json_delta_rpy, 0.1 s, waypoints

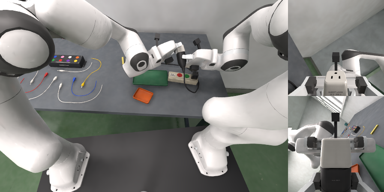R 414 -250 198, 16 99 6, 55 -4 -84, 45. L 461 -225 229, 28 -94 22, -55 3 83, 68. Camera -93 -7 652, 55 -5 -83, -9 -100 0

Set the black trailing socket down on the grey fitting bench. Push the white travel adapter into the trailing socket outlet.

{"right": {"position": {"x": -1.9, "y": 1.0, "z": -0.7}, "rotation": {"roll": -1.6, "pitch": -0.8, "yaw": 0.5}, "grip": 0.43}, "left": {"position": {"x": -3.9, "y": 22.4, "z": -2.8}}}
